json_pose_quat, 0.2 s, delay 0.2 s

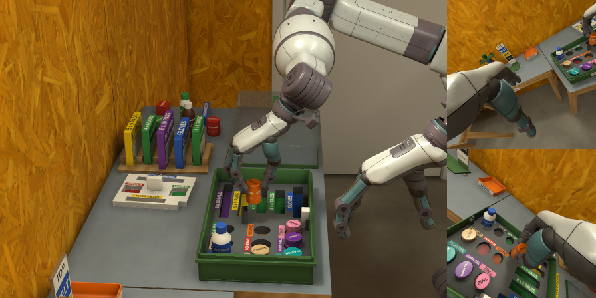R 731 96 136, 0 -2 -100, 100 -1 0, 26, tips 22 33 153, 30 79 154, 5 81 154. L 544 500 272, 0 0 -100, -100 0 0, 119, tips 21 14 152, 30 -130 154, 6 -130 154. Base. Camera 848 1505 913, -3 -90 -44, -100 5 -2
{"right": {"position": [0.731, 0.096, 0.136], "rotation": [0.009, 0.709, 0.705, -0.005], "gripper": 0.026, "thumb": [0.022, 0.033, 0.153], "index": [0.030, 0.079, 0.154], "middle": [0.005, 0.081, 0.154]}, "left": {"position": [0.544, 0.500, 0.272], "rotation": [0.000, 0.707, -0.707, -0.001], "gripper": 0.119, "thumb": [0.021, 0.014, 0.152], "index": [0.030, -0.130, 0.154], "middle": [0.006, -0.130, 0.154]}, "base": [0.000, 0.000, 0.000]}

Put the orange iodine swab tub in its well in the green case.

{"right": {"position": [0.716, 0.128, 0.097], "rotation": [0.006, 0.697, 0.717, -0.006], "gripper": 0.012, "thumb": [0.022, 0.044, 0.151], "index": [0.030, 0.074, 0.153], "middle": [0.006, 0.076, 0.153]}, "left": {"position": [0.544, 0.500, 0.273], "rotation": [0.000, 0.707, -0.707, 0.000]}}
